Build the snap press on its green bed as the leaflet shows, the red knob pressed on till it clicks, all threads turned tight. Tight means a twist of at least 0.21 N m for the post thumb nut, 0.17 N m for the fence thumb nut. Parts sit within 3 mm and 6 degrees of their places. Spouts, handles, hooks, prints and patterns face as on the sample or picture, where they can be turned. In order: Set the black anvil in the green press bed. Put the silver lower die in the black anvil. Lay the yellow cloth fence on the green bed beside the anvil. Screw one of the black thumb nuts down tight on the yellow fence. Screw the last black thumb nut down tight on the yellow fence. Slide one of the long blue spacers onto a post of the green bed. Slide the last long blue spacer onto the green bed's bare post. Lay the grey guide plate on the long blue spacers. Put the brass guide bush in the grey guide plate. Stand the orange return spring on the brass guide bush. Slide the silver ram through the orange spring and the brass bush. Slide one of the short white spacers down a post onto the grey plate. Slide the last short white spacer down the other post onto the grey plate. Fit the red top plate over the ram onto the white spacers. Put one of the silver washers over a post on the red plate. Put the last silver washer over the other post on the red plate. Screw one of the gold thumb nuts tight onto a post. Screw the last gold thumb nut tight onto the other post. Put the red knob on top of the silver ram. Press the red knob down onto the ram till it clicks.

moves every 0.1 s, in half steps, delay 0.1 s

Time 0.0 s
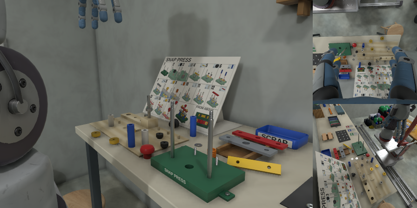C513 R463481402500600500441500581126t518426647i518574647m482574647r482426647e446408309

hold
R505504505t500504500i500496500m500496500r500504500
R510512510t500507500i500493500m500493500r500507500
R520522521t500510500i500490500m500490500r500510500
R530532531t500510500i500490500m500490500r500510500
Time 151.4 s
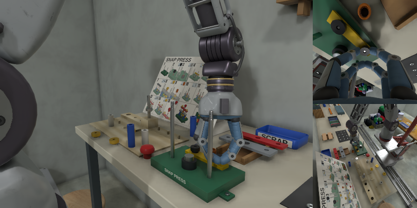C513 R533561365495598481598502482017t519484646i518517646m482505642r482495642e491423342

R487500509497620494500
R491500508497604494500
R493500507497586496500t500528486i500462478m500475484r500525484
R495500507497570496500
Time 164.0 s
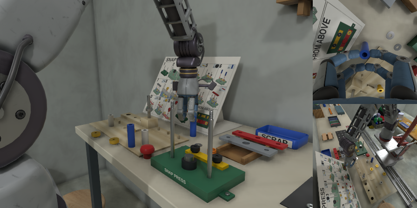C513 R526559432500600501470501405017t518484631i518517631m482507631r482493631e486437370

Rt500506497i500491495m500491494r500509494
Rt500507496i500489494m500489493r500511493
hold
Rt500507497i500489495m500489494r500512494
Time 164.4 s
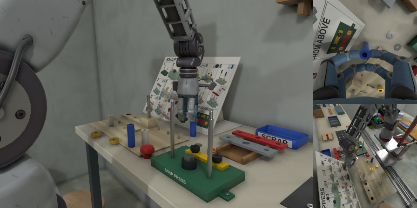C513 R526559432500600501470501405015t518484630i518516630m482506630r482494630e486437370

R500492498
R499478494
R498462478
R498448458
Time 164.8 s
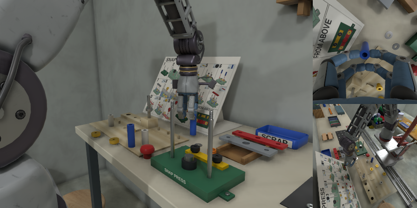C513 R526557432500600501470501405015t518485631i518516630m482506631r482495631e486436369

R497438433
R496434417
R494436405
R493438401
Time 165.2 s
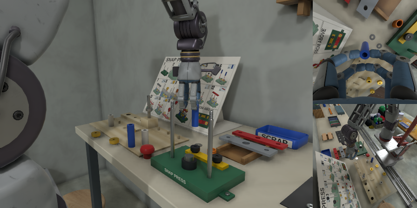C513 R525545418500600501470501405015t518485631i518516630m482506631r482495631e481426358

R493440400
R495440399
R495440399
R495440401
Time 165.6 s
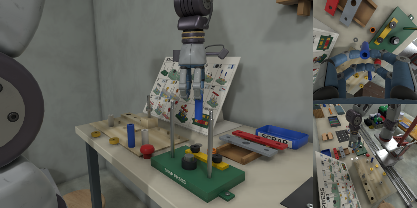C513 R524532398500600501470501405015t518485631i518516630m482506631r482495631e473416340

R493440401
R493440400498502500500
R495442399
R495446401
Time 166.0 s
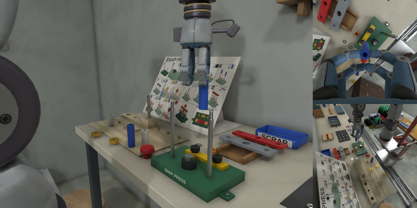C513 R523522380500600501470501405015t518485631i518516630m482506631r482495631e463410324

R495456409
R495472423
R497492443
R498508468
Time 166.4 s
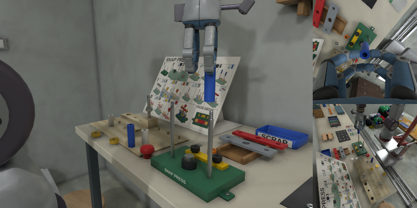C513 R522513360500600501469501405015t518485631i518516630m482506631r482495631e452408313

R499514486
R501508496498500500500
hold
hold
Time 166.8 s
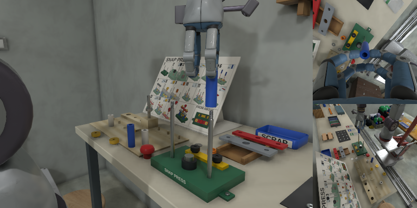C513 R522514357500600500469500405015t518485631i518516630m482506631r482495631e451408312

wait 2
R500502502
R500506502
R500508502
R502508502502500500500
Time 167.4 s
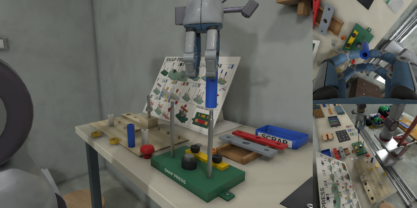C513 R522515357500600500469500405015t518485631i518516630m482506631r482495631e451408312

R502508502
R500510502
R500512500
R500512500
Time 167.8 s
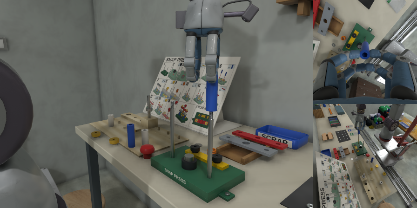C513 R522517358500600501469501405015t518485631i518516630m482506631r482495631e452408312

R500512500
hold
hold
hold
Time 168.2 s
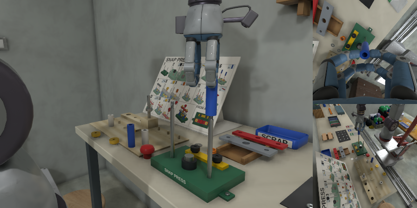C513 R522519358500600501469501405015t518485631i518516630m482506631r482495631e453408313

R500512500
R500526500
R500542500
R500550500
R502558500
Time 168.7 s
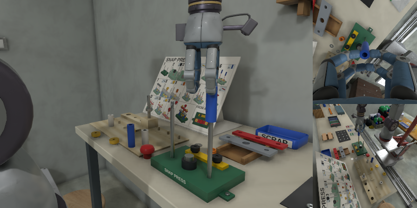C513 R522523358500600501469501405015t518485631i518516630m482506631r482495631e455408315

R500562500
R500562500
R500562500
R502560500
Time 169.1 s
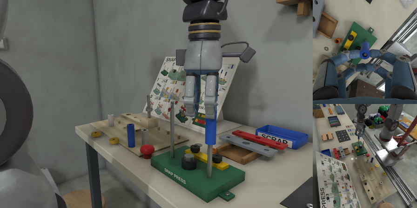C513 R522536358500600501469501405015t518485631i518516630m482506631r482495631e462409319

R500560500
R500556500
R500550500
R500536500
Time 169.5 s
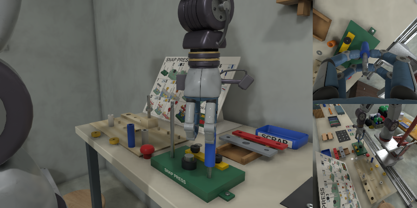C513 R522548358500600501469501405015t518485631i518516630m482506631r482495631e471412324

R500522500
hold
hold
hold
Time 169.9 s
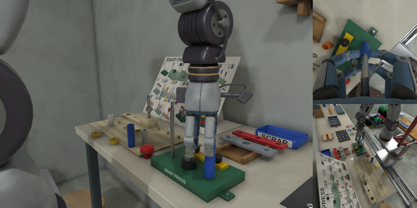C513 R522553358500600501469501405015t518485631i518516630m482506631r482495631e475413327

hold
Rt500503499i500494498m500494497r500506497
Rt500500499i500499500m500499500r500501500
R500498502t500499500i500501500m500501500r500499500
hold
